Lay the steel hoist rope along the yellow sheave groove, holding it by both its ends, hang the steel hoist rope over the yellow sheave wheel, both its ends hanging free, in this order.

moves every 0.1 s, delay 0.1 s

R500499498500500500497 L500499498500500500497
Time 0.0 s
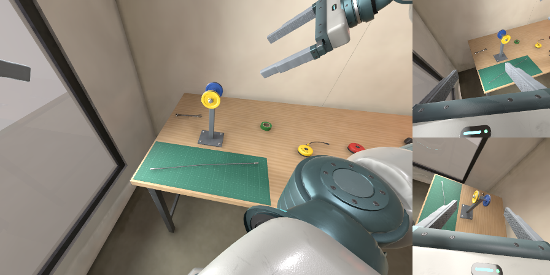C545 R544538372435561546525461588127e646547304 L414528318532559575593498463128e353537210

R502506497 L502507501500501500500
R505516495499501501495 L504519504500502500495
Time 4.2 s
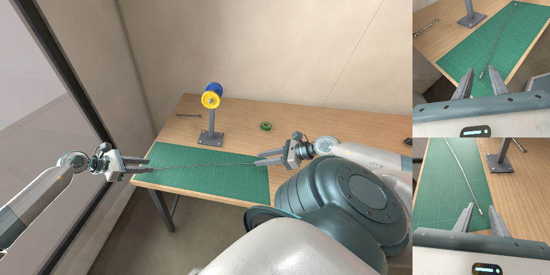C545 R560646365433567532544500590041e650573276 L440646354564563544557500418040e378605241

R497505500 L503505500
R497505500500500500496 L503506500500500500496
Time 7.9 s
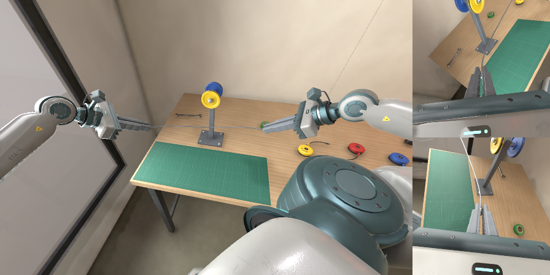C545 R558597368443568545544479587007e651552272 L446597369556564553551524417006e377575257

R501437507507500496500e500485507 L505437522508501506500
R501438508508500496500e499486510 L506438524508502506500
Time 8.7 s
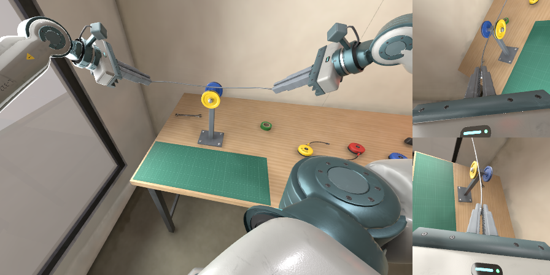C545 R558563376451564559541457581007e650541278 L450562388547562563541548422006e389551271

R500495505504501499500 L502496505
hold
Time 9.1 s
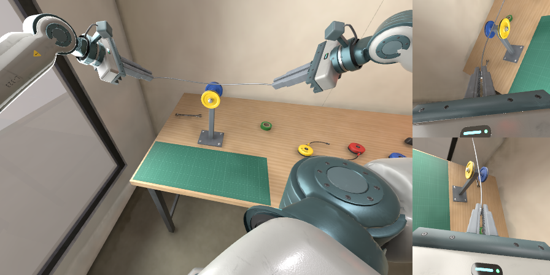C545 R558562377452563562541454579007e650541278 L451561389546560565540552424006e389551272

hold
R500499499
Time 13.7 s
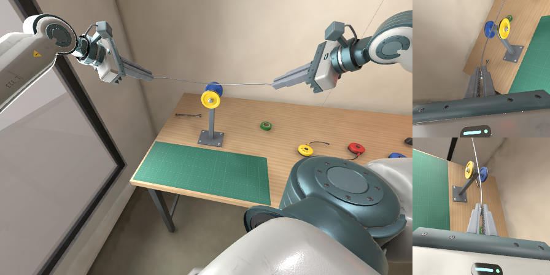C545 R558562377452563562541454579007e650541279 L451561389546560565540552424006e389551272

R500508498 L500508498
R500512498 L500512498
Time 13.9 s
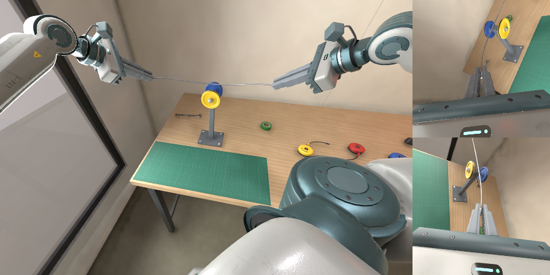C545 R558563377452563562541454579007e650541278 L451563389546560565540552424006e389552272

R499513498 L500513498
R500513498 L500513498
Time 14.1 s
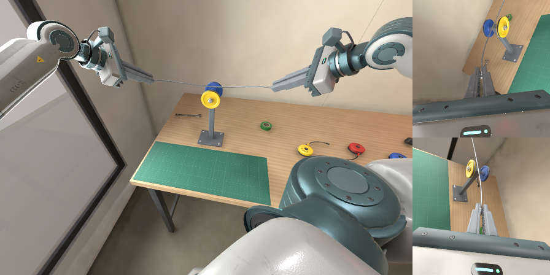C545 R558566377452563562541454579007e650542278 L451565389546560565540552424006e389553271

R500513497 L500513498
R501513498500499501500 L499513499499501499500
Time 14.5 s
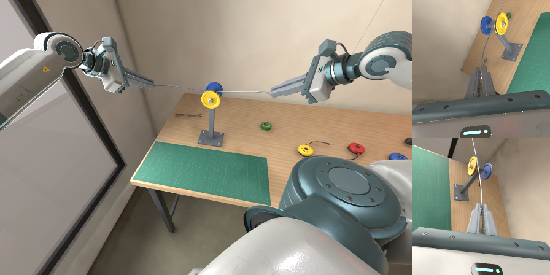C545 R559571377451562561541454579007e651544277 L451570390548560564540550423006e389557271

R504517503499495504500 L497517502497504495500
R504519503499495504500 L497519503496505495500
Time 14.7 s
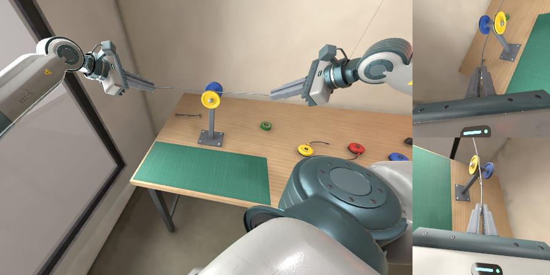C545 R559574378448562559539456581007e651547276 L450573390551560562539548421006e389559272

R503522504498494504500 L497522504496506494500
R502526505498494503500e501520506 L498526505495506494500
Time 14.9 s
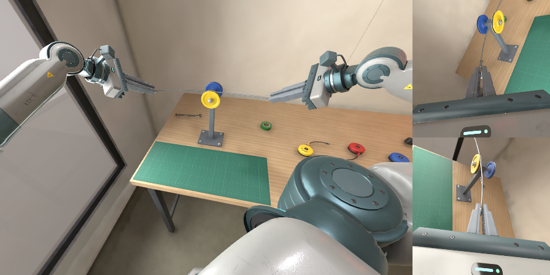C545 R560577379444561557538458582007e651550276 L449577391555560558538544419006e391562273

R501529506498493503500 L500531505494506495500
R499532506498494503500 L503532505494505495500
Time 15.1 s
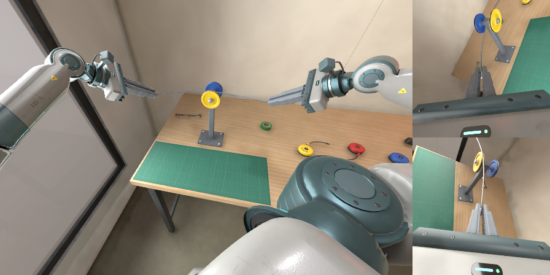C545 R560584380440560553534460585007e651553277 L449583393560560553536539415006e394565275

R497533507498494503500 L505534504494505495500
R495533506499495504500 L507534503494504493500
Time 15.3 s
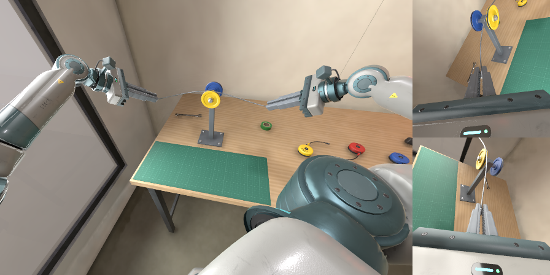C545 R560588381438560550533461586007e651556278 L450588393563560550535536413006e397567277

R493531506500495505500 L509533502495503492500
R492528506501496506500 L509529501496502491500
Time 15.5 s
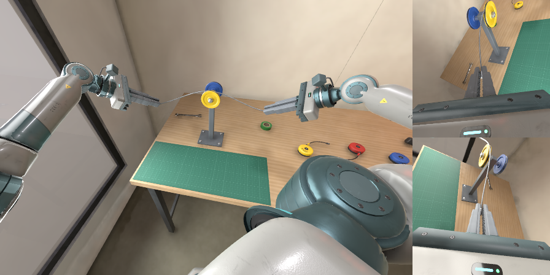C545 R558594383435558548531463587007e651560280 L451594394567558546535531411006e401570279

R492524505501497506500e497527508 L509524500497501492500
R495515502501498504500e498520504 L506515499498500494500
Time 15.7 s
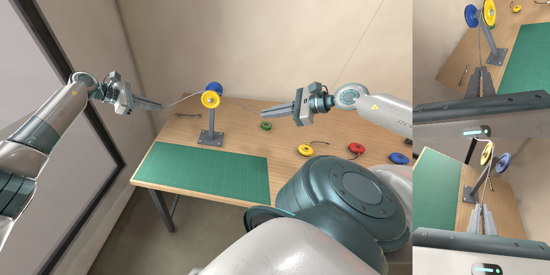C545 R557599384431555547531463588007e650564281 L453599394570555545535527411006e404574279

Re498510504
hold
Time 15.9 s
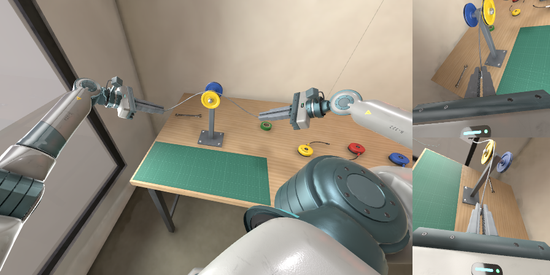C545 R556601384430554547530464588007e650567281 L454601394572554544536526410006e404576280

R500499498500500500500
hold
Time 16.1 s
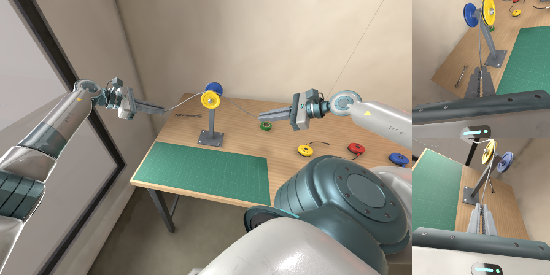C545 R556601384430554547530463588007e650567281 L454601394572554544536526410006e405576280

L500499499
hold
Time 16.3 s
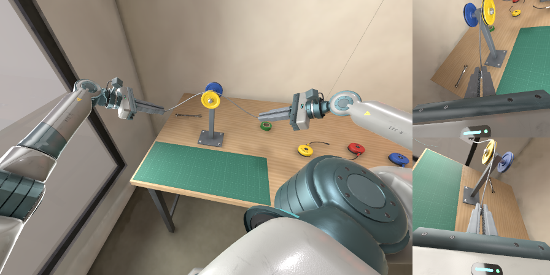C545 R556601384430554547530464588007e650567281 L454601395572554544536526410006e405576280

hold
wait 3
R500499499500500500519 L500499498500501500519
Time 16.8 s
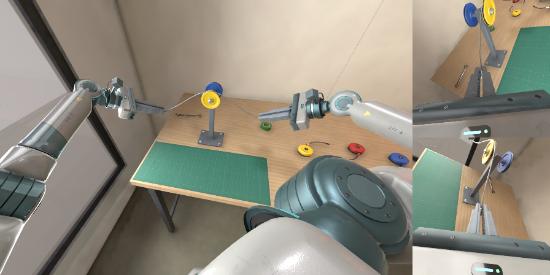C545 R556601384430554547531464588007e650567281 L454601395572554544536526410006e405576280

hold
hold
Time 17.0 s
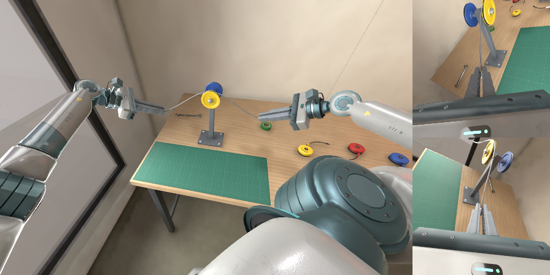C545 R556601384430554547531464588026e650567281 L454601395572554544536526410026e405575280

hold
R503496496500500500515 L497496496500500500515
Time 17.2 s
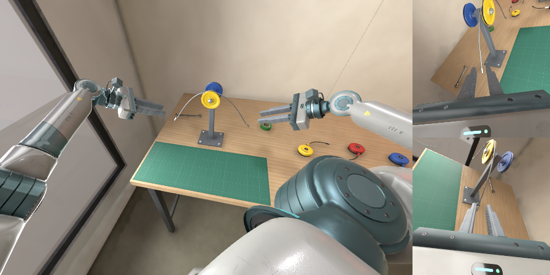C545 R556601384430554547531464588026e650567281 L454601395572554544535526410025e405575280

R509490492 L490490492
R517484486500500500523 L482484488500499500523
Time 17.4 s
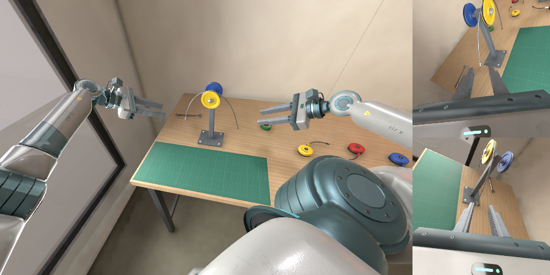C545 R557601384430554546531464588041e650567280 L453601394572554544535525410040e404575279

R523477482 L475477484
R526474479500500500522 L472473482500500499522
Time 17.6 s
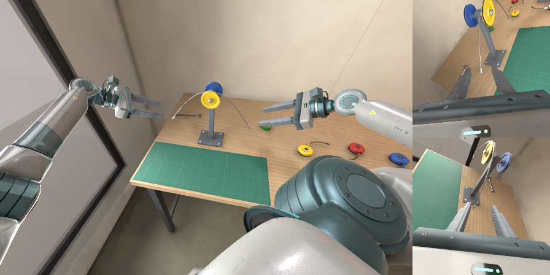C545 R561597381430554547531464588064e650567275 L449597391572554544536525410063e400574277

R527471480 L471471481
R525473482500500500514 L474473483500501500514
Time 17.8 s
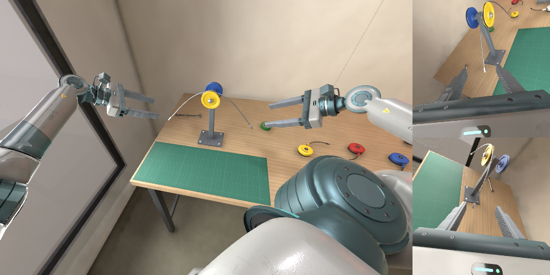C545 R565594379430554547531464588086e650567270 L445594389572554544536525410086e396573275

R521475485 L479475486
R515481488 L485480489
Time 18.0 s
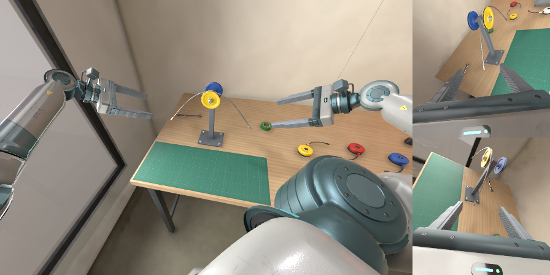C545 R569589376430554547531464588100e651566267 L441589387572554544536525410100e393570273

hold
L496495496
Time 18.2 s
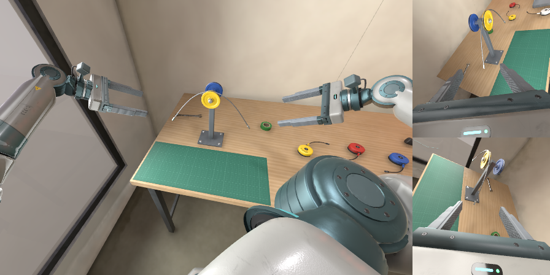C545 R572586374430554547531464588100e650566265 L438586385572554544536525410100e392569272

hold
hold
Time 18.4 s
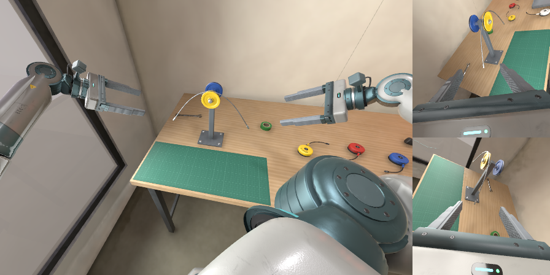C545 R572586374430554547531464588100e650566265 L438585385572554544536525410100e391569272

hold
R500498498
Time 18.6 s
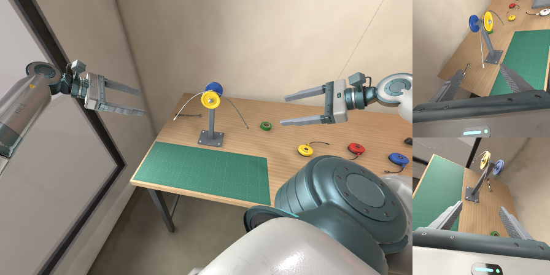C545 R572586374430554547531464588100e650566265 L438585385572554544536525410100e391569272

hold
hold
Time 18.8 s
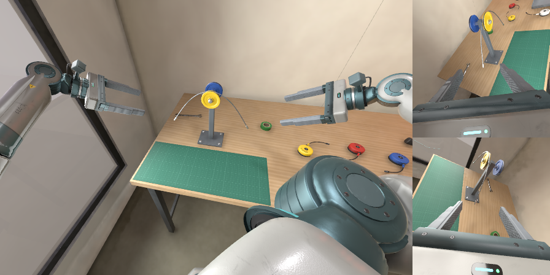C545 R572586374430554547531464588100e650566265 L438585385572554544536525410100e391569272

R500498498 L500499498
hold
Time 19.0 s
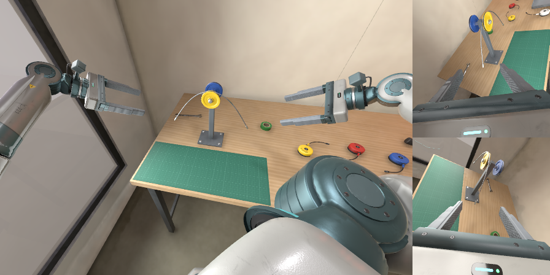C545 R572585374430554547531464588100e650566265 L438585385572554544536525410100e391569272

hold
R500499498
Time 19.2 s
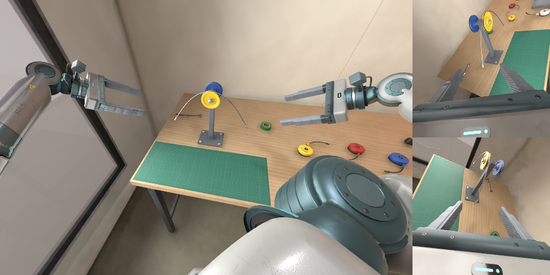C545 R572585374430554547531464588100e650566265 L438585385572554544536525410100e391569272

hold
hold
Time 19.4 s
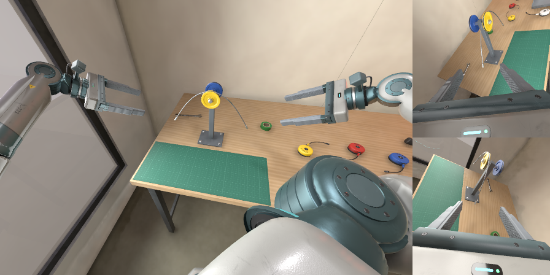C545 R572585374430554547531464588100e650566265 L438585385572554544536525410100e391569272

hold
hold
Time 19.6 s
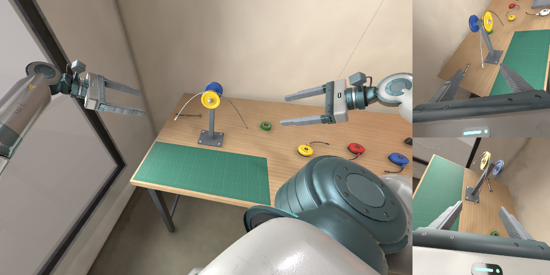C545 R572585374430554547531464588100e650566265 L438585385572554544536525410100e391569272

hold
hold
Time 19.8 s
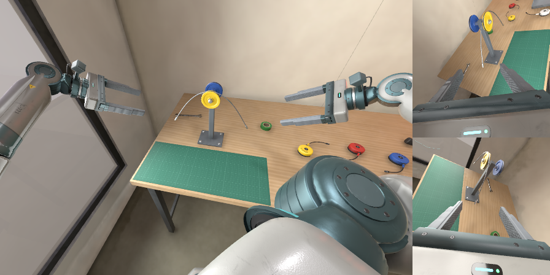C545 R572585374430554547531464588100e650566265 L438585385572554544536525410100e391569272

hold
hold
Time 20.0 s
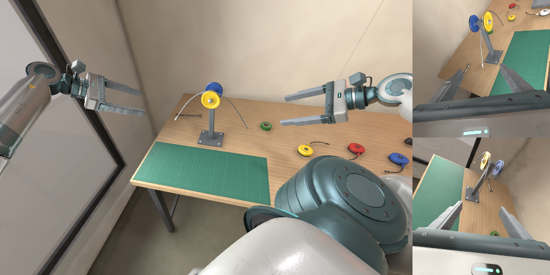C545 R572585374430554547531464588100e650566265 L438585385572554544536525410100e391569272

hold
L500499498
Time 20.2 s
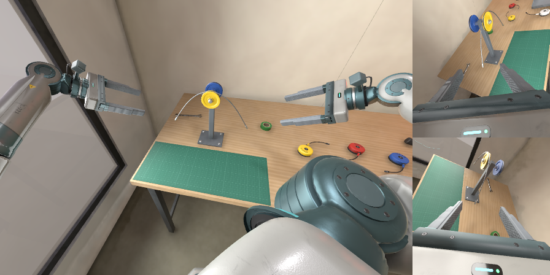C545 R572585374430554547531464588100e650566265 L438585385572554544536525410100e391569272

hold
hold
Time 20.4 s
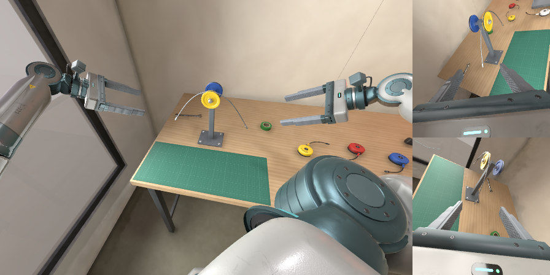C545 R572585374430554547531464588100e650566265 L438585385572554544536525410100e391569272

hold
hold
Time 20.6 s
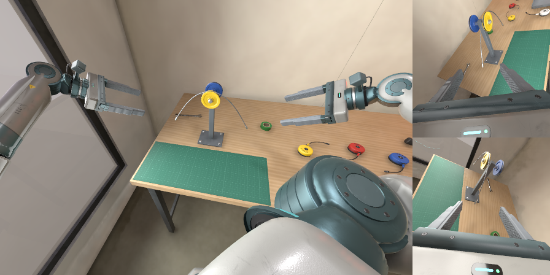C545 R572585374430554547531464588100e650566265 L438585385572554544536525410100e391569272

hold
hold
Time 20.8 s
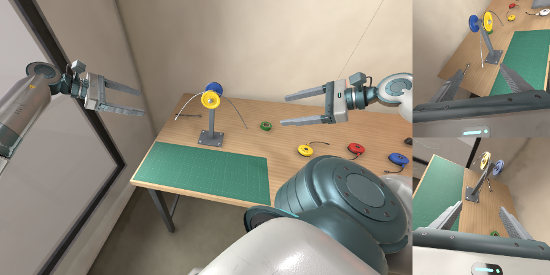C545 R572585374430554547531464588100e650566265 L438586385572554544536525410100e391569272

hold
hold
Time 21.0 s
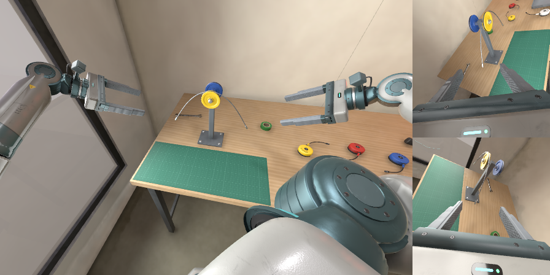C545 R572585374430554547531464588100e650566265 L438586385572554544536525410100e391569272

hold
hold
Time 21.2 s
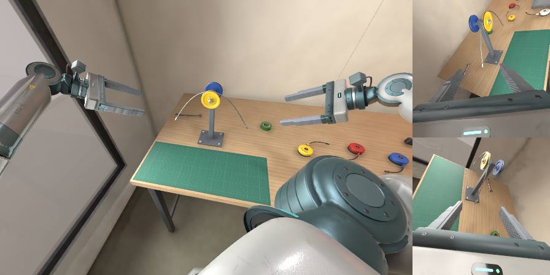C545 R572585374430554547531464588100e650566265 L438586385572554544536525410100e391569272

done
